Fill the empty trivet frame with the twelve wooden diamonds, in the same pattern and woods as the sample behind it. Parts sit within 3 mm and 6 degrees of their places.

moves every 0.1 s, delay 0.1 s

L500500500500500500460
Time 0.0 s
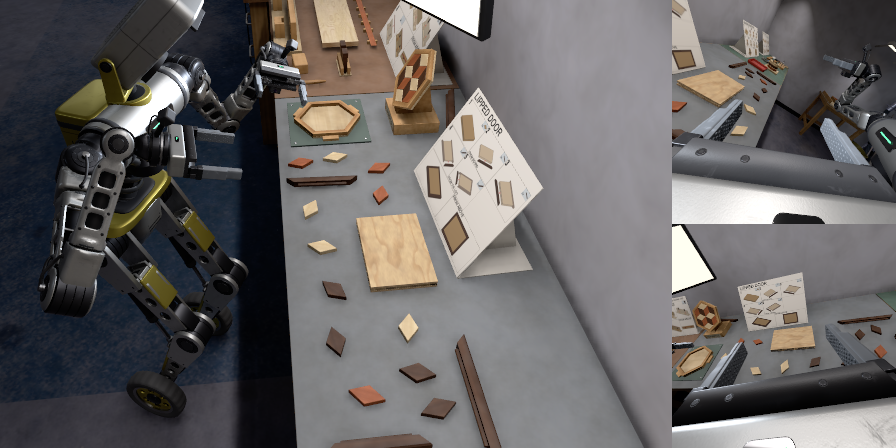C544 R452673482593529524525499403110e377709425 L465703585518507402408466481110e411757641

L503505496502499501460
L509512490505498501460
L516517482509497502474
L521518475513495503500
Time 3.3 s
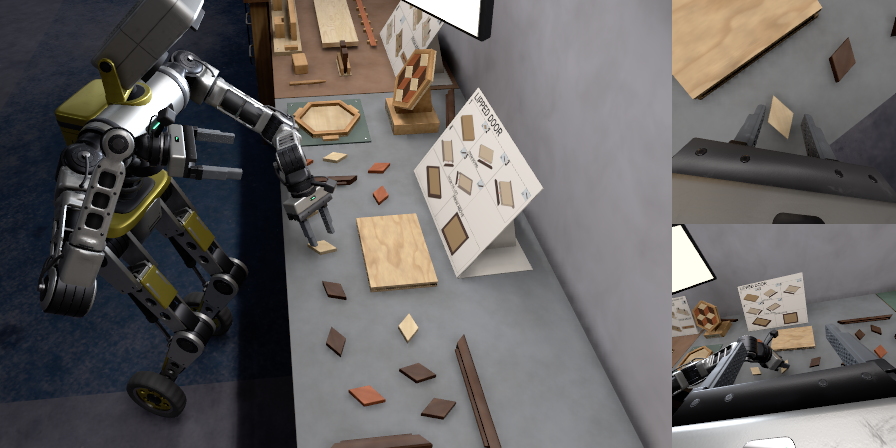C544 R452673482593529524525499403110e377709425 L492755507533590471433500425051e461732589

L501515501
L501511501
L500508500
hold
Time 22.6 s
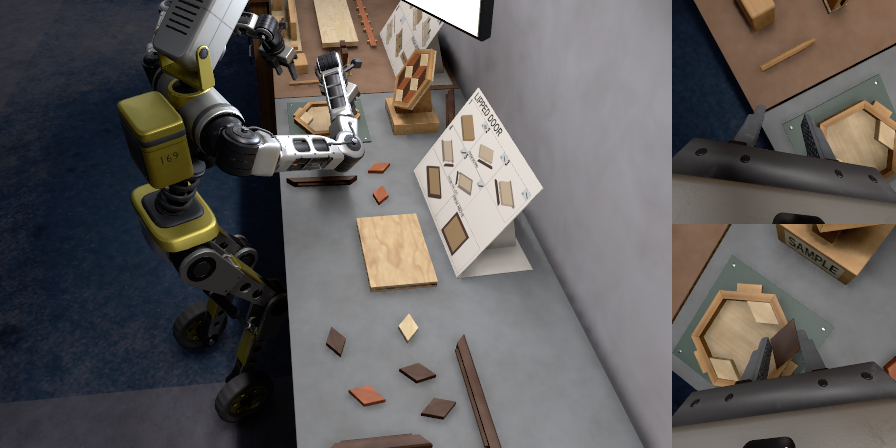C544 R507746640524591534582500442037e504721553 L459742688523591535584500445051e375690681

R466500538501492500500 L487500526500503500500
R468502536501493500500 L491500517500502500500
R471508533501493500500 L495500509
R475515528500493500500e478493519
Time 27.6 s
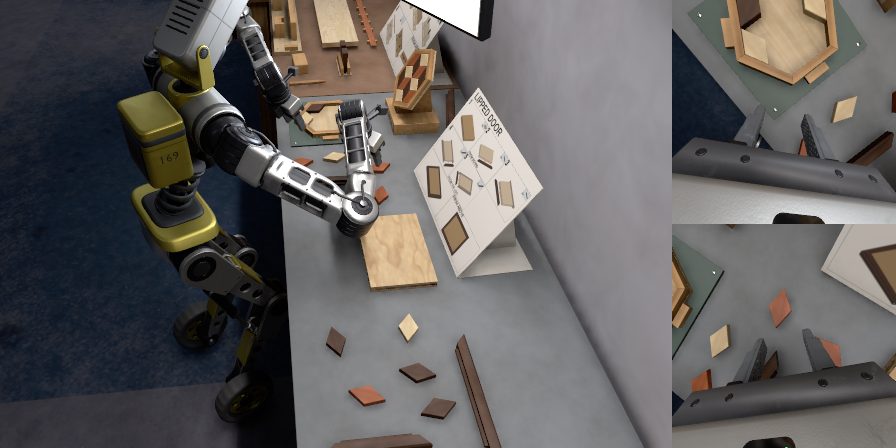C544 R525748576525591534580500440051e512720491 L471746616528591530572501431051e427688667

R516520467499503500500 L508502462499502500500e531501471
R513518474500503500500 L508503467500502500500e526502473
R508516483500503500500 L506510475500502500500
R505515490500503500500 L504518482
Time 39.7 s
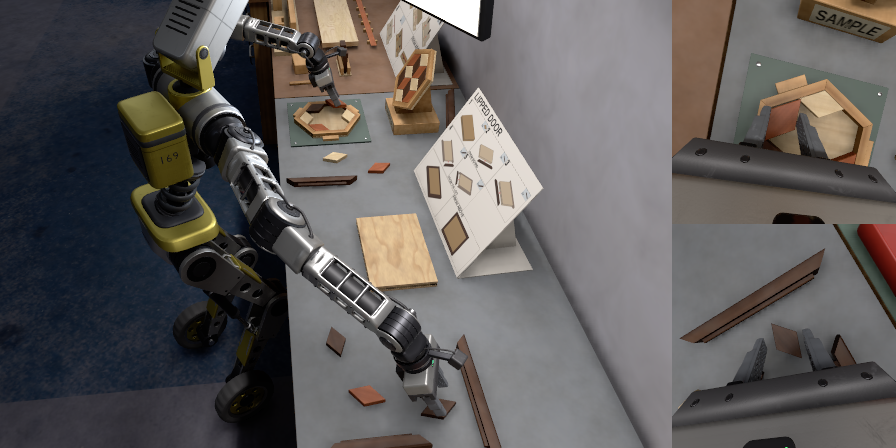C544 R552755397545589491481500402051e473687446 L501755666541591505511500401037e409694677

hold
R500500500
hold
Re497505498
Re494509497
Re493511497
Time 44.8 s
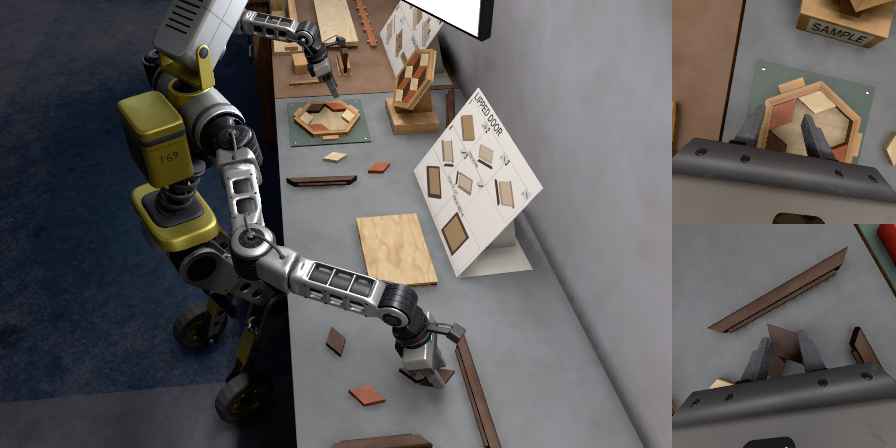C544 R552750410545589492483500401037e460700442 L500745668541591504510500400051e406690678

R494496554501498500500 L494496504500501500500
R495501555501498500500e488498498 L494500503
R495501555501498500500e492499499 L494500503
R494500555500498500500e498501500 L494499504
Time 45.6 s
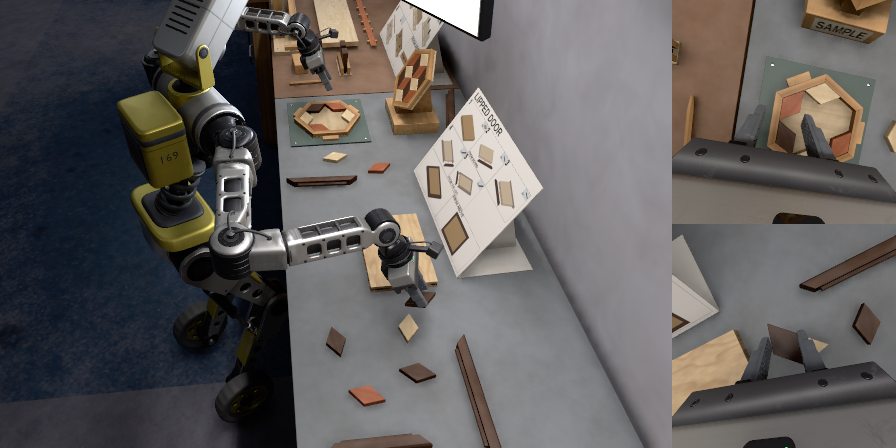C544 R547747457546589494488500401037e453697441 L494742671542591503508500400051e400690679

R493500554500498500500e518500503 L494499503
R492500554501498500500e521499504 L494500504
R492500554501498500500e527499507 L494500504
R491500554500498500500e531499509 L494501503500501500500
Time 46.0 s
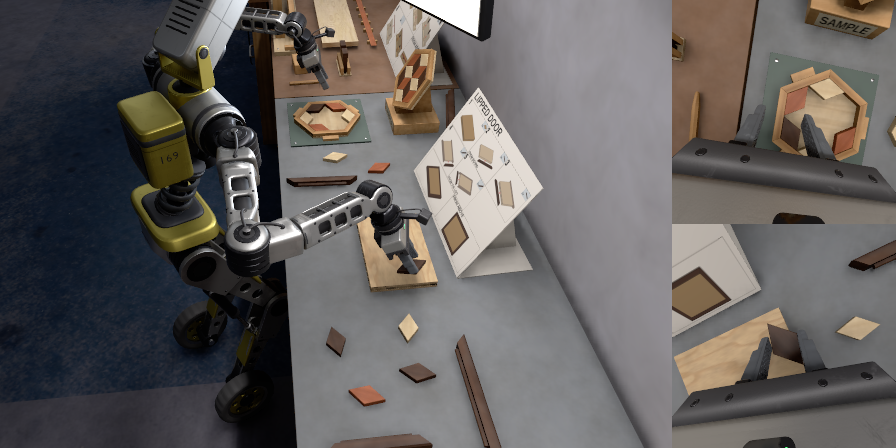C544 R545747481546589496491500400037e461697442 L492742673542591503507500400051e397690680

R491500555500498500500e535498511 L494500504
R490501554500498500500 L493500504
R489501554500498501500 L493500504500501500500
R489500554501498501500 L494500503
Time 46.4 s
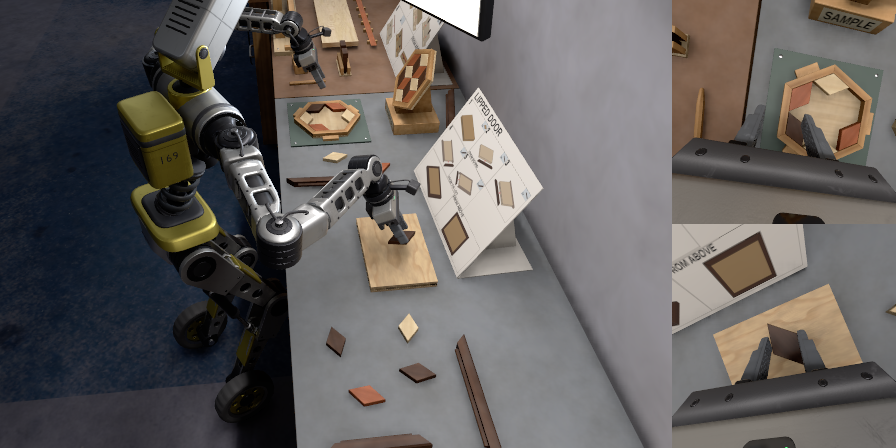C544 R541747505546589497494499400037e476696446 L489742675542591503506500400051e394690681

R489500554501498500500 L494500503
R488500554500498500500 L494500504
R487500554500497500500 L494500504500501500500
R487500553e540495545 L494500504e496501500
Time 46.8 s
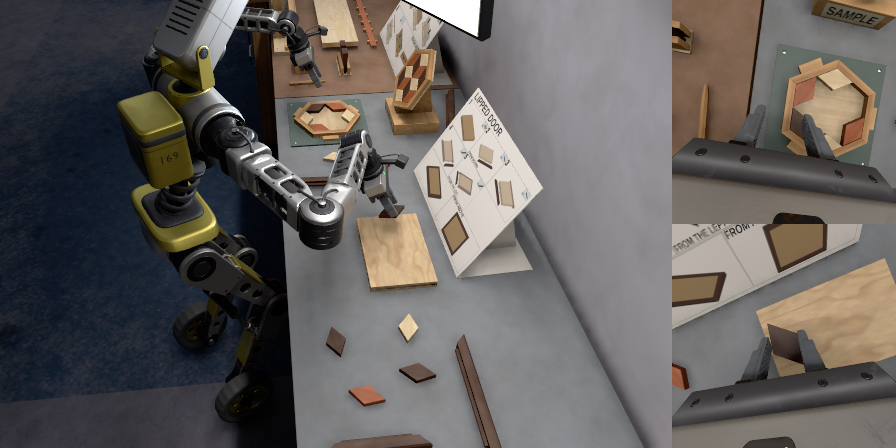C544 R536747529546589498497500400037e496695459 L486742676542591502505500400051e391690681

R487500553500498500500 L493500504e495498500
R487499553500498500500 L493500504500501500500e494498500
R485500553501498501500 L494500503
R485499553501498500500e521496556 L494500503
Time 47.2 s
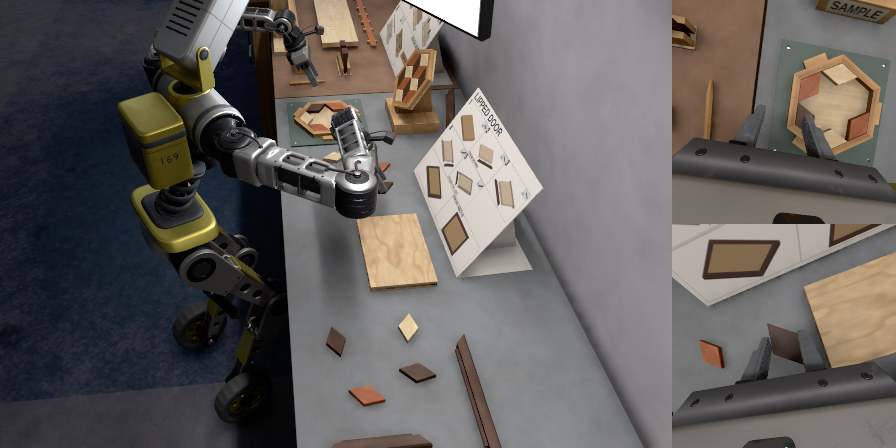C544 R531747552546589499500499400037e512694481 L483742678542591502503500400051e388690681

R484500553500498500500e516495559 L493500504
R484500552500498500500 L493500504500501500500
R484501552500498500500 L494501504
R484500553501498500500 L494500504
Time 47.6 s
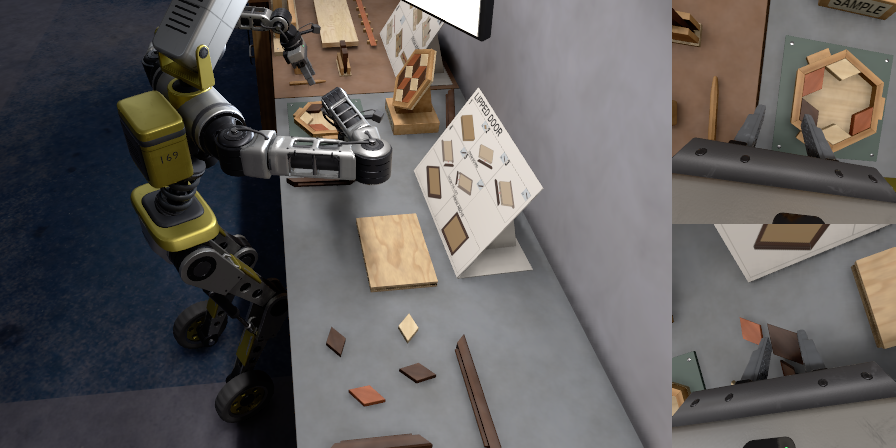C544 R525747575546589501502500400037e520692506 L481742679542591501503500400051e385690681

R483500553501498500500 L494500504
R482499552501497500500 L494500503500501500500
R482500552 L494500503
R483500552500498500500 L493500503
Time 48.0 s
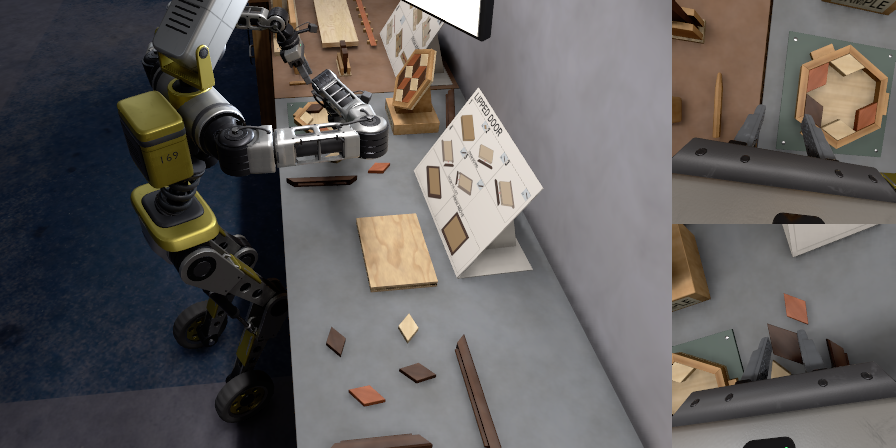C544 R517747599546589502505500400037e519693530 L478742681542591501502500400051e383690681

R483501551500498500500e479499550 L493500504500501500500
R483505550501498500500e477500545 L494500504
R484509547501497499500 L494500504
R485512542 L494500503
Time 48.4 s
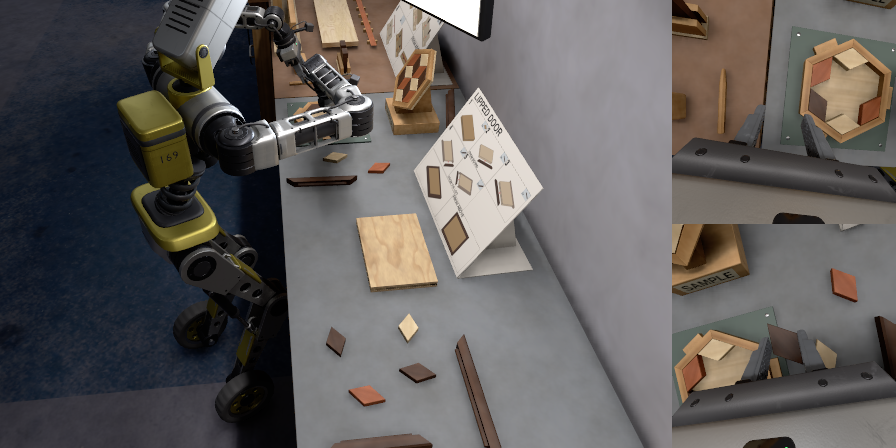C544 R510748621545589503508500400037e510694552 L475742683542591501501500400051e380690681

R488513536501498500500 L494499503500501500500
R492512525501498500500 L494500504
R496510515 L494500504
R499506506 L494500504500501500500
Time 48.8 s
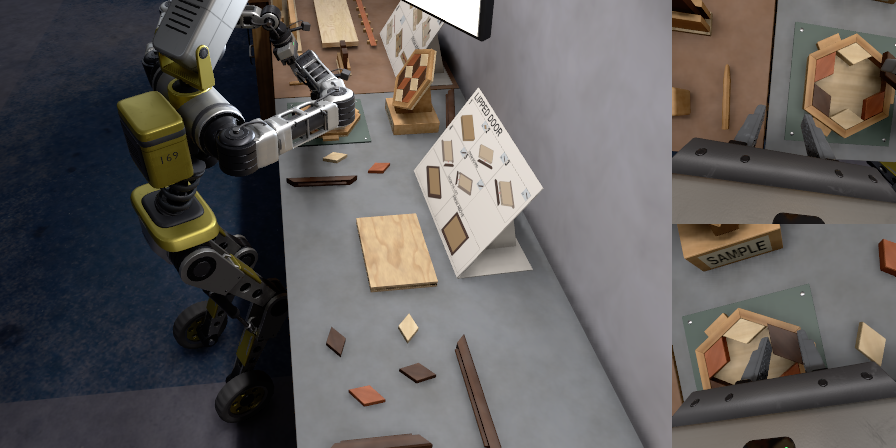C544 R505753637545589505510500401037e500697566 L473742684542591500500500400051e377691681

L494500503
R501500500 L494500503
L495500503
L497500502
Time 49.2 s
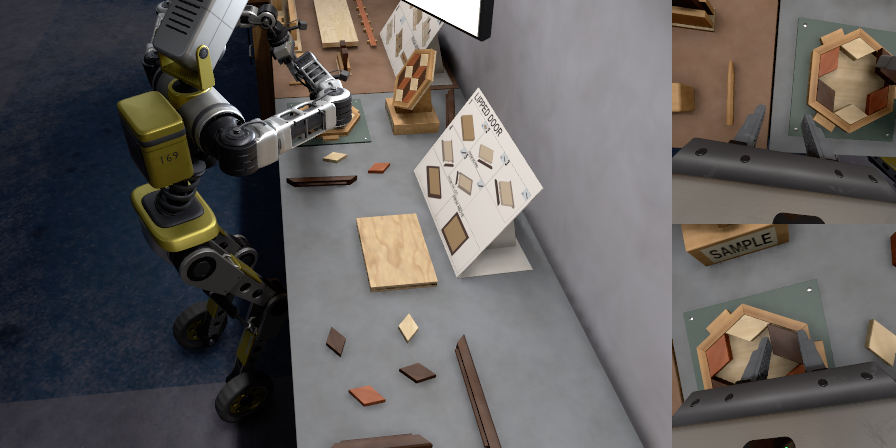C544 R504755638546589505511500401037e499698567 L470742686542591500499500400051e375691681

L498500501500501500500
hold
hold
hold
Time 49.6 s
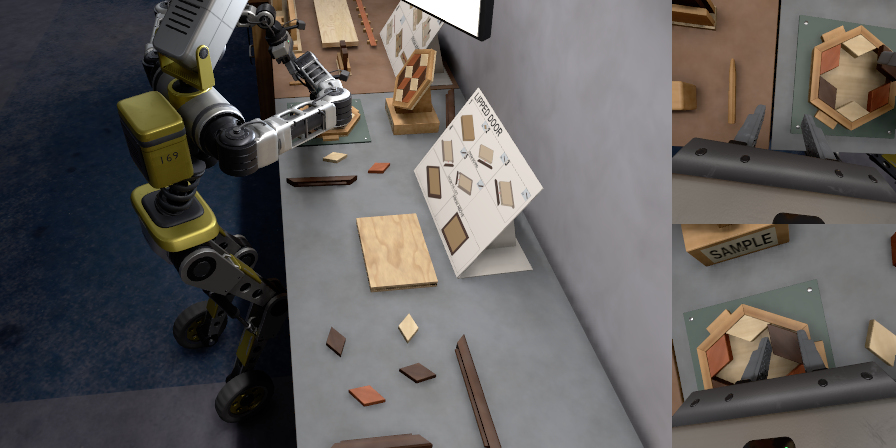C544 R504755638546589505511500401037e499698567 L469742687542591499498500400051e374691681

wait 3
R501499499499500507500
R502500498498499514500
R502502499499499511500 L500500500
R500503500499500504500
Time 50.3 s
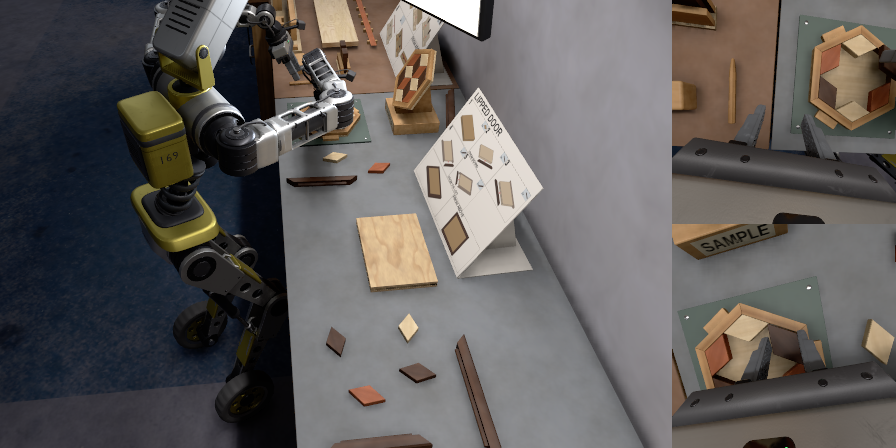C544 R505755638534594504512500401037e500698565 L469742687542591499498500400051e374691681

R500502500
R501502500
R501503500501500497500
R500503500501500495500
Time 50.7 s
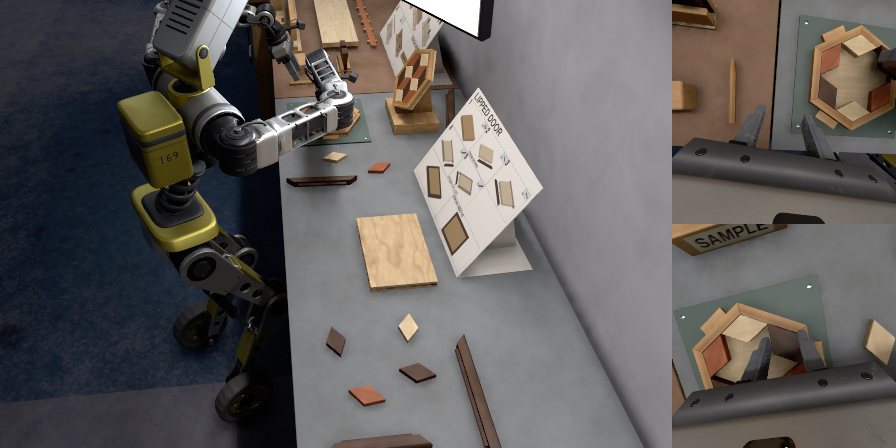C544 R505756638533594504511500401037e500699565 L469742687542591499498500400051e374691681

R499504500501500493500
R499504500501500492490
R499503499501500493500
R499502499500500496510
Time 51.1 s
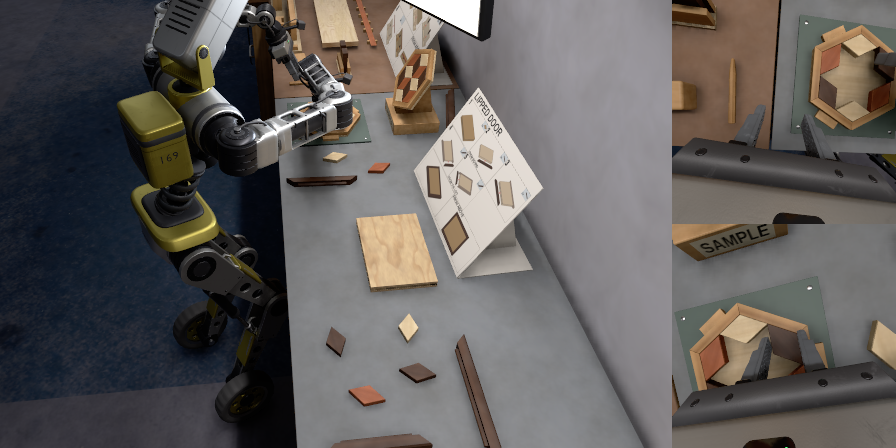C544 R505757638543590505511500401037e500699566 L469742687542591499498500400051e374691681

R500501500500500498506
R500500500
hold
hold
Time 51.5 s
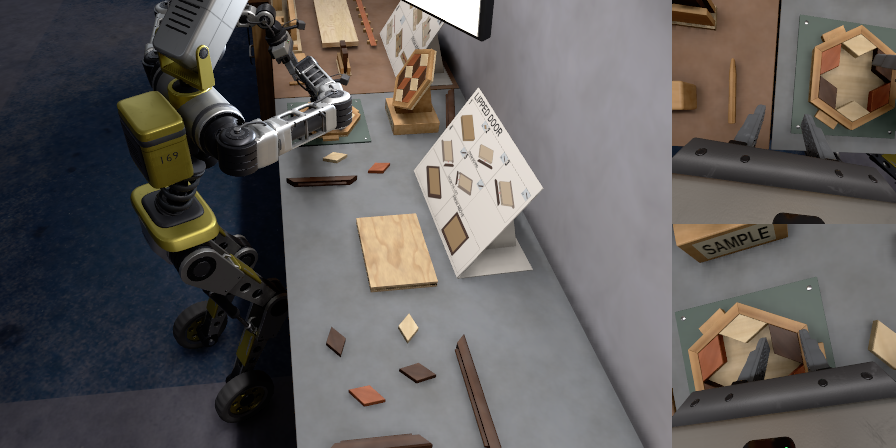C544 R505758638546589505511500401043e499699566 L469742687542591499498500400051e374691681

hold
R501491498500501500508 L501500497
R503482494500503500500 L503501493
R508477484500504501500 L504501489500501500500
R514476473500505501500 L505501486
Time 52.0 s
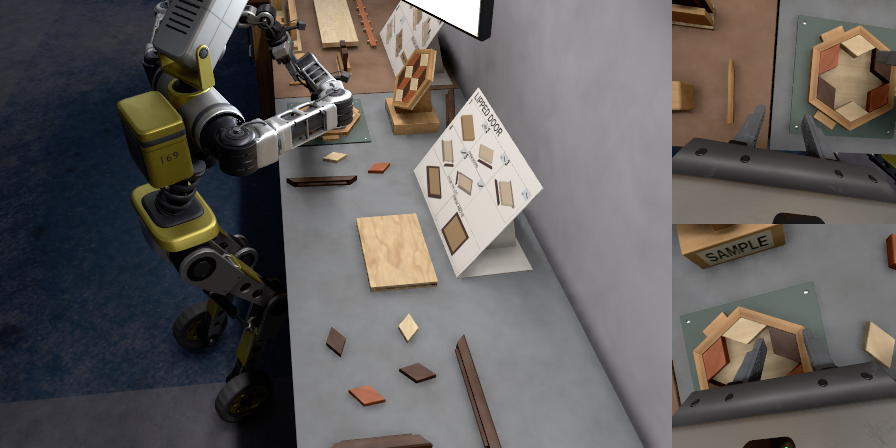C544 R505754637546589504509500400051e500697566 L469742685542591500498500400051e374691681

R519484463500506500500 L507500484499502500500
R521493457500506500500 L508501482
R523499453499505500500 L507501481500501500500
R524500451499505500500 L507501481
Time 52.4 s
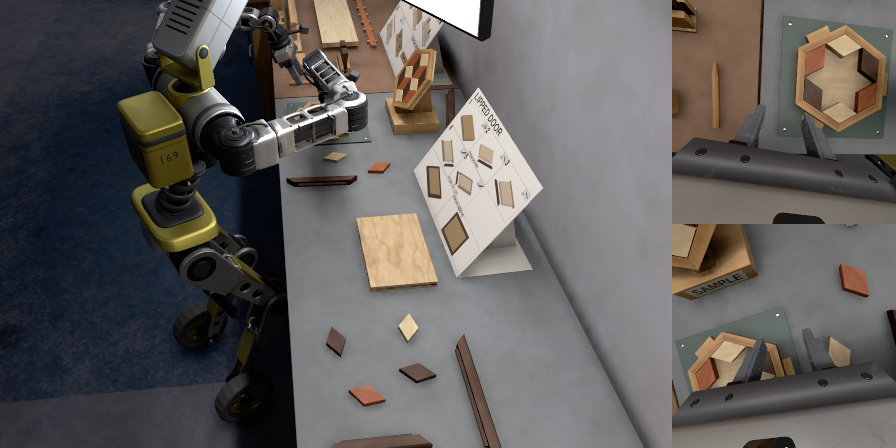C544 R512747622546589501501500400051e510694553 L472743678542591498496500400051e377691681

R524500450500506500500 L508501481500502500500
R523500449500506500500 L508501482
R522501449499506500500 L507501482500502500500
R522501449499506501500 L507501482
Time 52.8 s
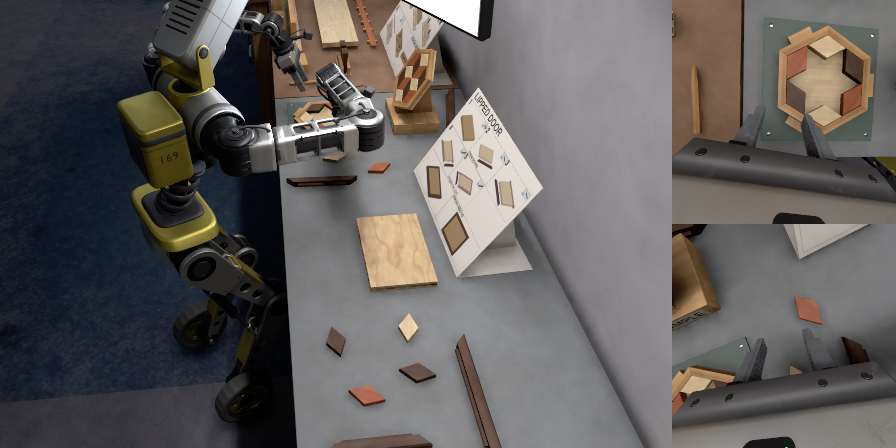C544 R522747600546589498493501400051e518693532 L475743670542591497493500400051e381691681

R521500449499506501500 L507501481500501500500
R520500448500506500500e501498449 L507500481500501500500
R518500448500506500500e497497448 L507500482500502500500
R517500448499505500500e493497450 L507501482
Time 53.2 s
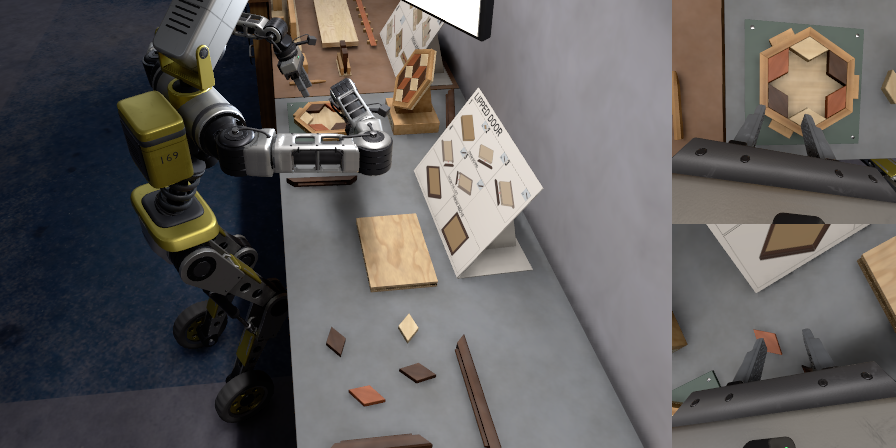C544 R531747577545589493484500401051e520693510 L478743662542591497492500400051e385691681

R516500448499505500500 L507502481500501500500e513498499
R515500447500506500500 L508500481500502499500e513497499
R513500446500506500500 L508500481e513498499
R511501446499506500500 L507502482500501500500
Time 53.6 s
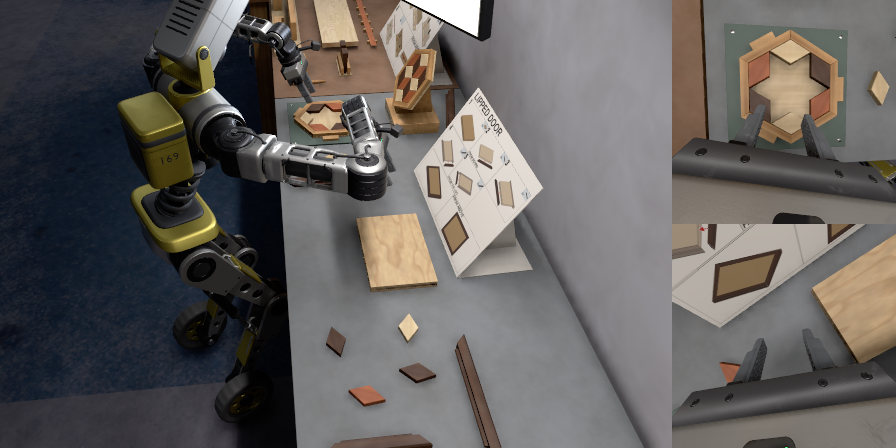C544 R538747554544589490476501403051e515692487 L481744654542591496489500401051e390690681

R509500445499506500500 L507501482
R508500445500506500500 L507501482500502500500
R506500445500505500500 L507501481
R504500445500505500500 L508501481499502500500
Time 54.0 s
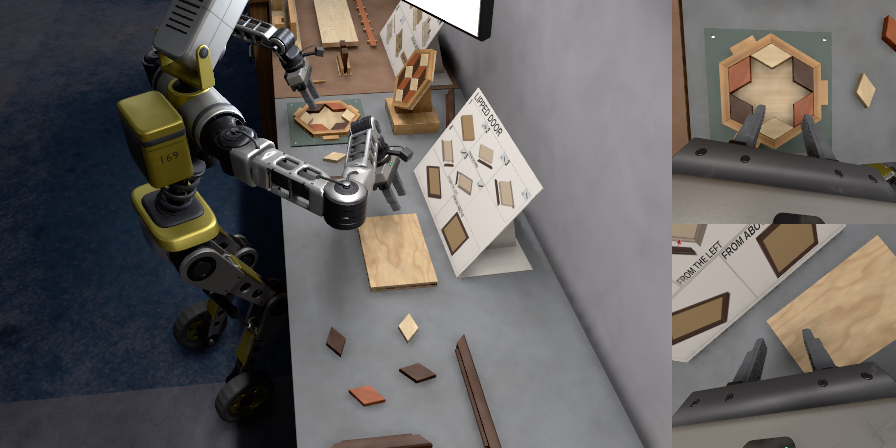C544 R542747529543589486468500405051e503694467 L484744646542591495487500401051e396690680

R502500445500506500500 L508500482
R501500445499506500500 L507500482500501500500
R499500445499506500500 L507501482
R497500445500506500500e456505478 L507501482500502500500
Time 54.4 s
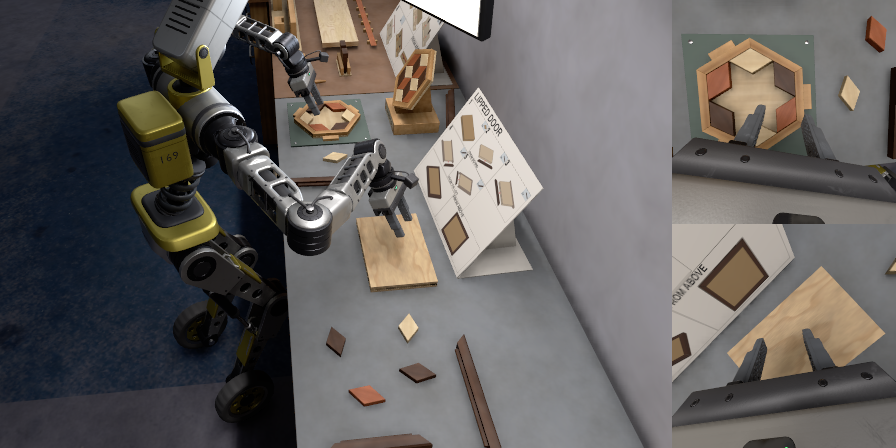C544 R542747505542589482460500408051e485695451 L487745637542591494485500401051e403690679

R495500445500506500500 L507501482
R493500445500505500500 L507501481500501500500
R491500445500505500500 L508501481500501500500e515497495
R490500446500506500500 L507501482500502500500e515496494
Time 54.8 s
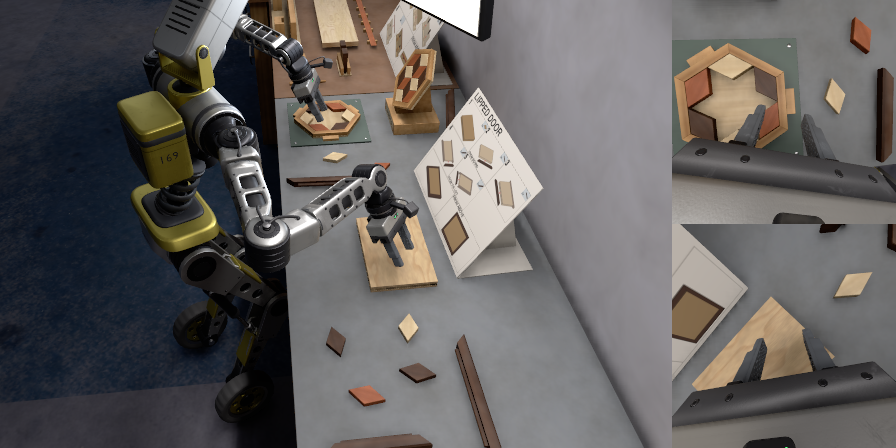C544 R540747481540589479453500412051e466696443 L490745629542591493483500401051e410690677

R490499446499506500500 L507501482
R489499446499506500500e464502496 L508501481500501500500
R487500446500506500500e468504499 L508501481500501500500
R486500447500506500500e470503500 L507500482500502500500
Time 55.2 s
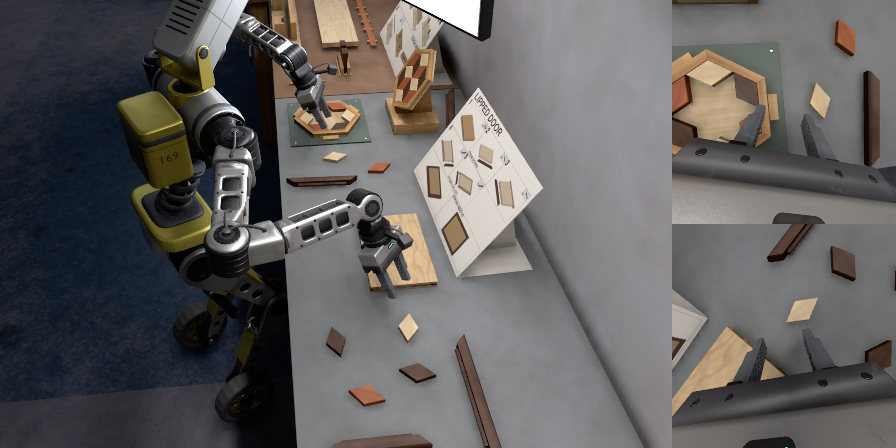C544 R535747457538589475445500416051e449697440 L494746621541591492481500402051e417689673

R485500447500505500500e473499501 L507501482
R484501447500505501500e478501502 L507501482500501500500
R483502447500506501500e481502502 L508500481500502499500
R483506448500506500500e485502502 L507501481
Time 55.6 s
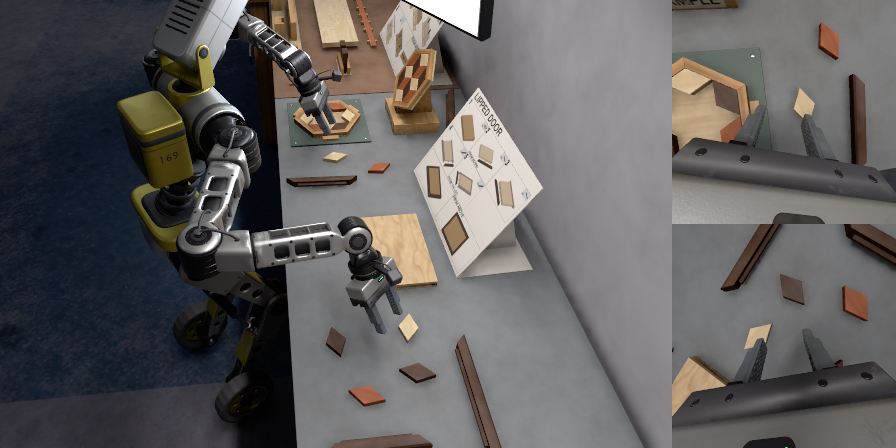C544 R528747434535590473439500421051e437698441 L497746613541591491479500402051e424689669

R484512451499506500500e488505502 L506501483500501500500
R486518456499506500500e492507502 L507501485500501500500
R488520463500505500500 L506513487500502500500
R490518472500505500500 L504524490
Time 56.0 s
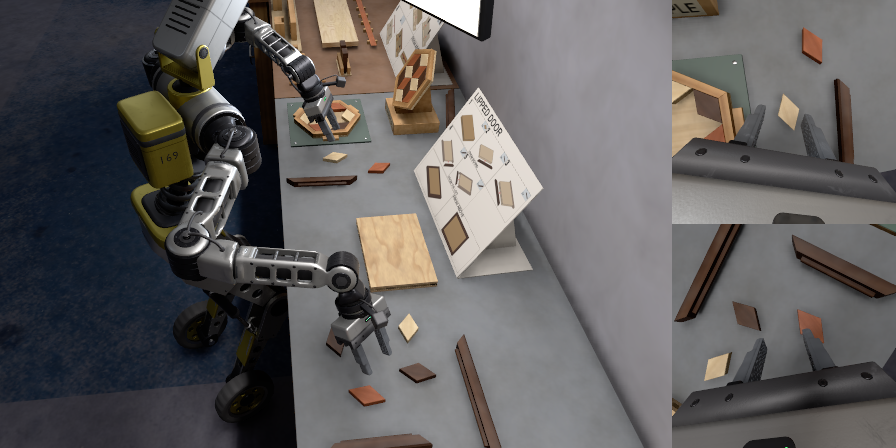C544 R520752412532590470432500427051e432700442 L500746605541591490477500403051e430689665

R493516482499505500500 L502528494500501500500
R496514489499504500500 L501526496
R498512494500503500500 L500522498500501500500
R499509498 L500517499
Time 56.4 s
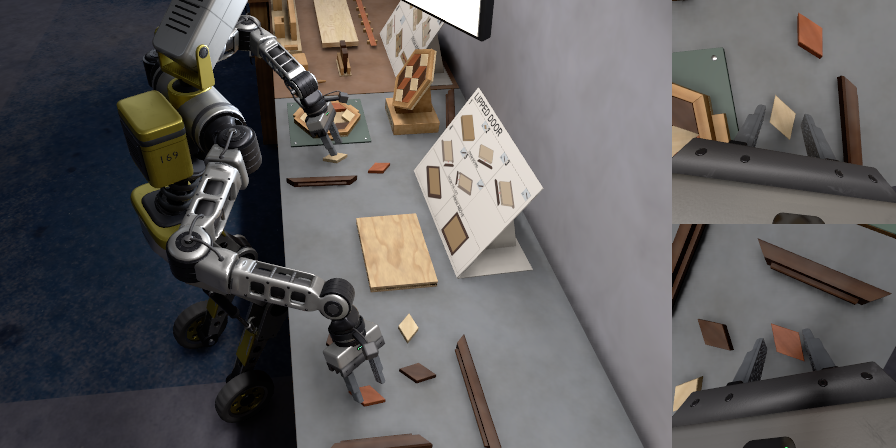C544 R517759403530589467427500432051e432702442 L501757602541591490475500403051e433695663

R500505500 L500509500
L500503500
hold
hold
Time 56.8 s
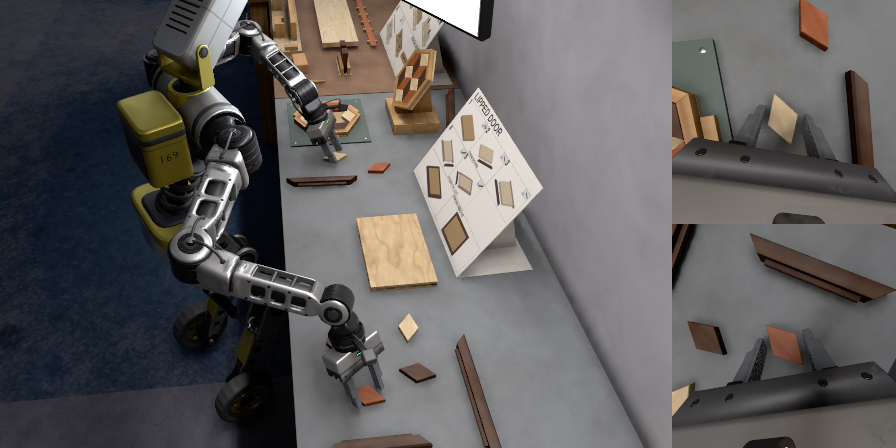C544 R517762403530590467426500433051e432703442 L501762602541591489474500403051e433698662

R500500500500500500483 L500500500500500500483
hold
hold
R500500500500500500494 L500500500500500500494
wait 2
R501491503500496500500 L500491501500499500500
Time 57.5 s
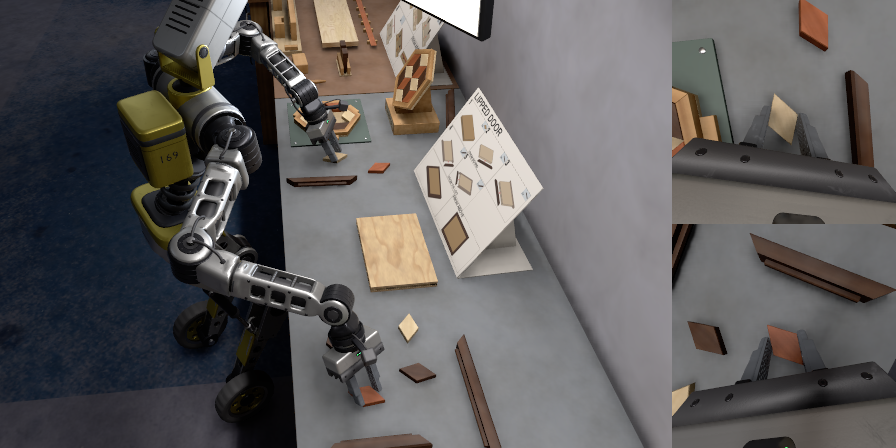C544 R517762403530590467426500433037e432703442 L501762602541591489474500403037e433698662

R502482507500491500500 L499482503500497500500
R503476518500487500500e491494501 L498476507500496500500
R505476526500485500500e492495501 L498476509500496500500
R504484519500490500500 L499484506500497500500
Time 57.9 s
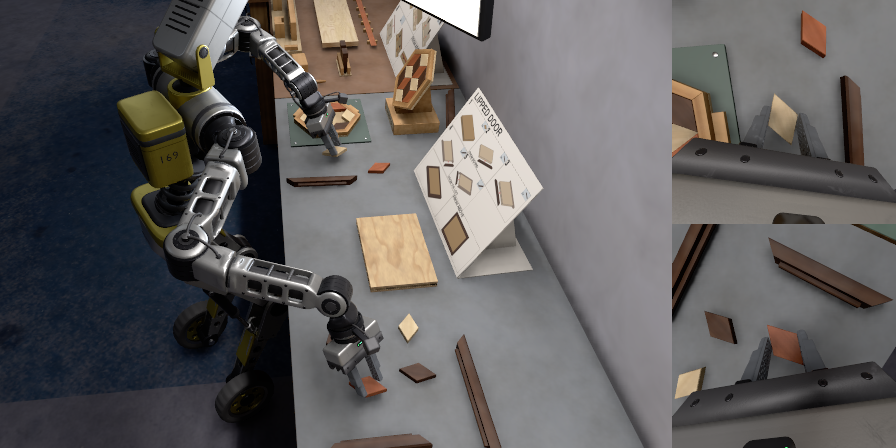C544 R518755407534589471435500424037e430700442 L500755603541591491478500402037e432695663

L500494502
hold
R500501500
R501498504500499500500 L499499501
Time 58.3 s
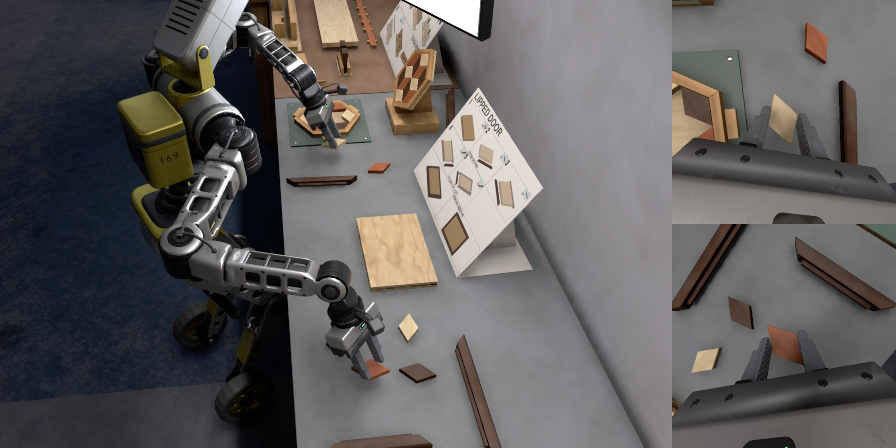C544 R519751411536589474442500419037e429699442 L500751605542591492481500402037e431693664

R504491522500492500500 L498491507500498500500
R507485541500485500500 L497482514500495500500
R509488552500482500500e498498500 L496479518499494500500e488485508
R510496555500482500500e502502500 L496481518500495500500e487486508
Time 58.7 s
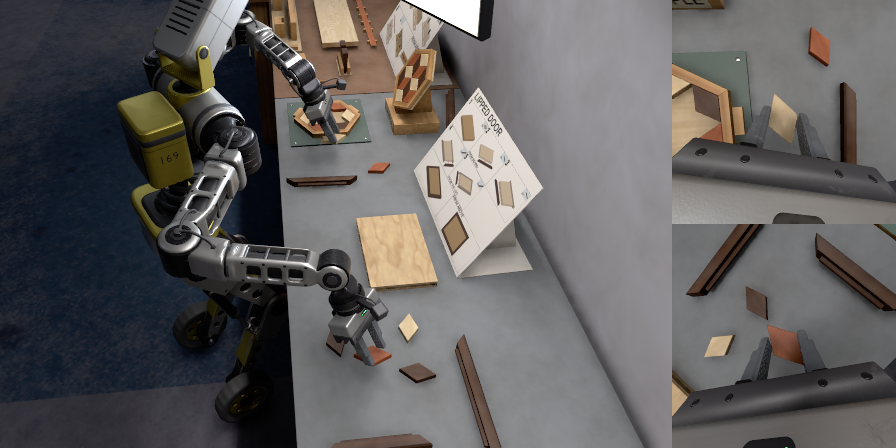C544 R521748421539589478452500413037e428698442 L500747608542591494484500401037e429691666

R510500556501482500500e505502499 L496489518500495500500
R509500556501482500500e507499498 L496496518500494500500
R508500556500481500500e512500498 L496500518500494500500
R508500556500481500500e514500497 L496500519500495500500
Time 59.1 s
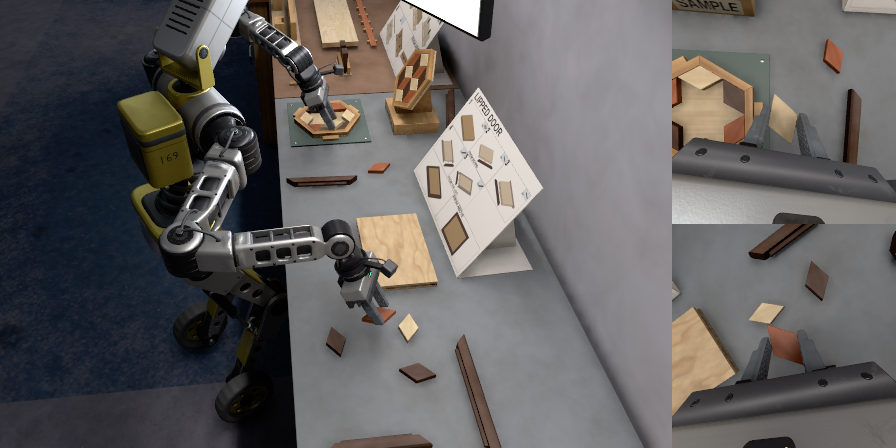C544 R525747445544589490477500403037e430698442 L498742616543590497492500400037e424687669

R507500556501482500500e520500498 L495500519500495501500
R506501556501482500500e523501498 L495501519500495501500
R506500556500482500500e527500498 L496500518500494500500
R504500556500482500500 L496501518500494500500
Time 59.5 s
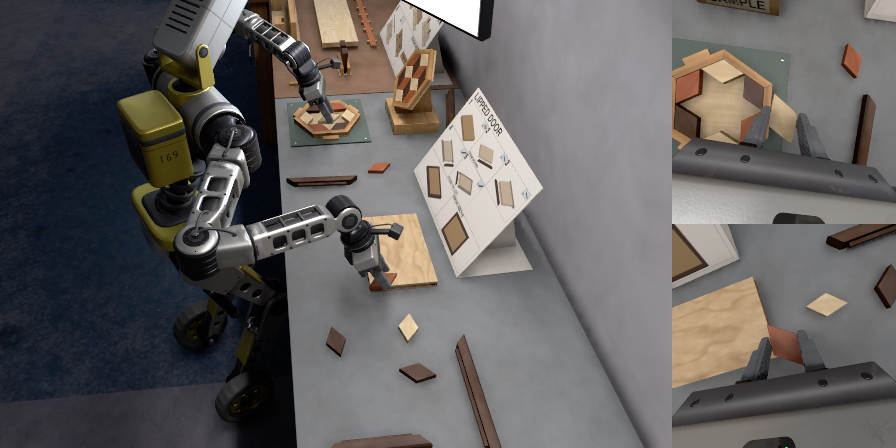C544 R529747470545589502505500400037e438698441 L496742624542591500500500400037e419687672

R503499556501482500500 L496499519501495500500
R502500556501482500500 L495500519501495500500
R501500556500481500500e540498505 L496500519500495500500
R500500556500481500500e541501507 L496500519500495500500
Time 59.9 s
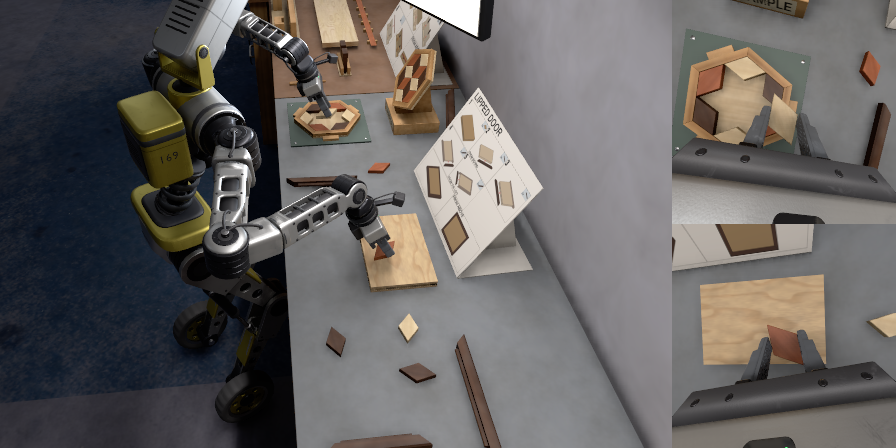C544 R531747494543589514532500405037e452697440 L494742632542591504509500400037e414687675

R499500557500482500500 L496500518500494500500
R498500556500482500500 L495500518500494500500
R496501556501482500500 L495501519500495500500
R496500556501482500500 L495500519500495500500
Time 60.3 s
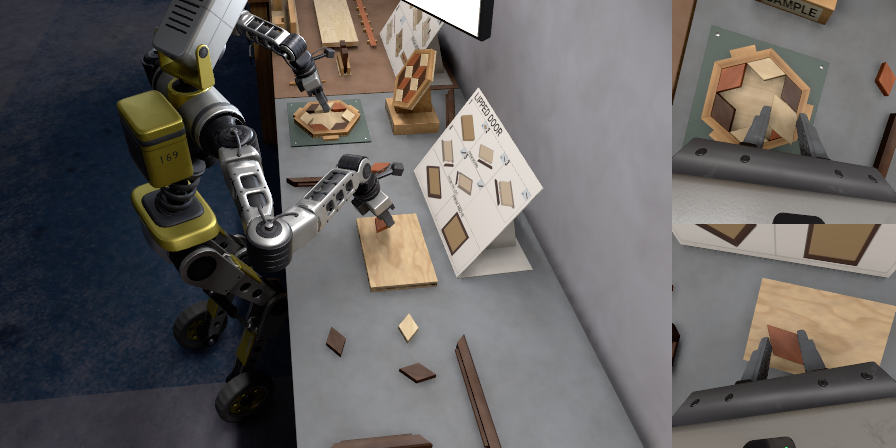C544 R531747519537590525557499418037e472696445 L492742640542591507517500401037e410687677

R495499556500482500500 L496500518500494500500
R493500555500482500500 L496500519500494500500
R492500555501482500500 L495500519500495500500
R491499555501482500500 L495500518500495500500
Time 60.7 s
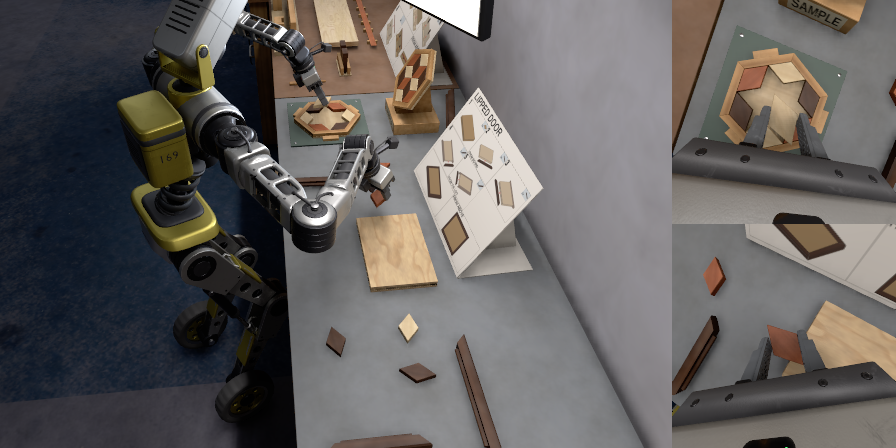C544 R529747544528590534577500436037e492694456 L491742649541591511525500403037e405688678

R489499555500482500500 L496500518500495500500
R489500554500482500500e532496544 L496500519500494500500e494501501
R488500554501482500500e528495545 L495500519500494500500e490498502
R487499554501482500500 L495500519500495500500
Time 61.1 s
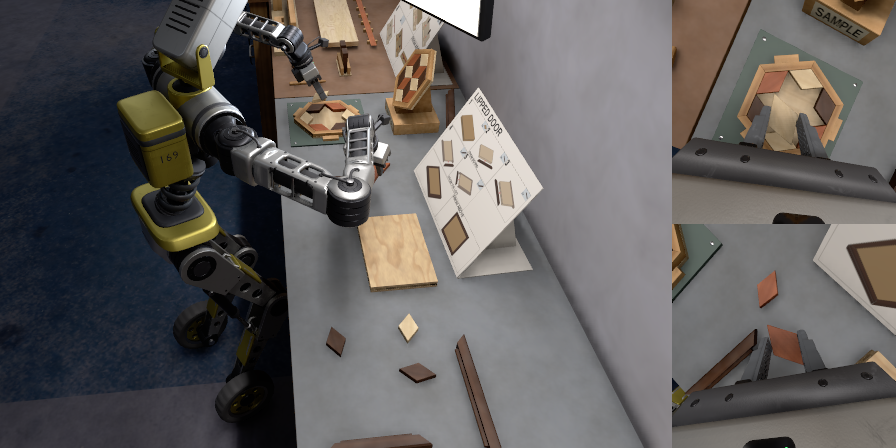C544 R525747568518590541592500460037e508693474 L489742657540591514533500406037e401689679

R486499553500482500500 L495499518500495500500
R485500553500482500500 L495500518500495500500
R484500553501482500500 L496500519501494500500
R484500553501482500500 L496500519501494500500
